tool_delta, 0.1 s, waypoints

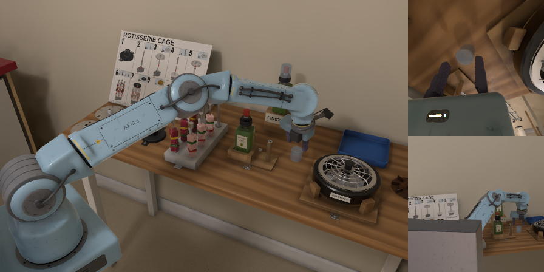R 309 634 869, 22 96 18, 62 0 -79, 50. Base. Camera 701, 0 56 83, 100 1 0

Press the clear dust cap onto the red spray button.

R498498515500499499500 B500500500
